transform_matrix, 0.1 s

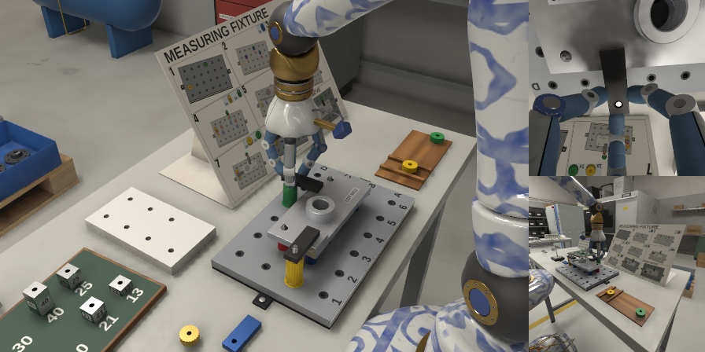R 428 -158 86, -2 1 -100, 57 82 0, 23, tips 0 -19 146, 17 10 146, -18 10 146. Base. Camera 85 442 593, 45 -67 -60, -83 -55 -1
matrix: -0.818 0.575 -0.017 0.428 0.575 0.818 0.007 -0.158 0.018 -0.004 -1.000 0.086; gripper: 0.023; thumb: 0.000 -0.019 0.146; index: 0.017 0.010 0.146; middle: -0.018 0.010 0.146
base: 0.000 0.000 0.000

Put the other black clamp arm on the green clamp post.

matrix: -0.818 0.575 -0.017 0.428 0.575 0.818 0.007 -0.158 0.018 -0.004 -1.000 0.080; gripper: 0.009; thumb: 0.000 -0.010 0.142; index: 0.004 0.001 0.139; middle: -0.007 0.005 0.141
